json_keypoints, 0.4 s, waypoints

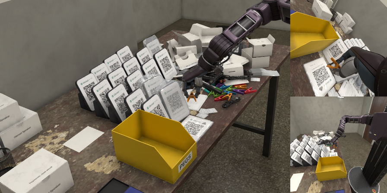R 485 -74 920, 0 0 -100, 89 46 0, 7, tips 13 26 105, 13 55 106, 5 37 56, -8 34 50, -18 34 46. Camera -38 801 1521, 56 -66 -50, -80 -60 -10
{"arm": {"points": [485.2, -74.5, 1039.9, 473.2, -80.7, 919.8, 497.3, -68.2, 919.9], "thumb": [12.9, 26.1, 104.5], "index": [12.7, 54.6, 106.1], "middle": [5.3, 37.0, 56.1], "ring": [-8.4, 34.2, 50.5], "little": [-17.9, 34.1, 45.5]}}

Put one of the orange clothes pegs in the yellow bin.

{"arm": {"points": [531.0, 48.6, 1051.7, 522.1, 45.6, 931.7, 541.1, 52.0, 931.8], "thumb": [13.8, 33.5, 102.7], "index": [13.6, 46.8, 104.3], "middle": [5.2, 36.9, 56.4], "ring": [-8.5, 34.4, 50.3], "little": [-17.6, 33.7, 45.6]}}
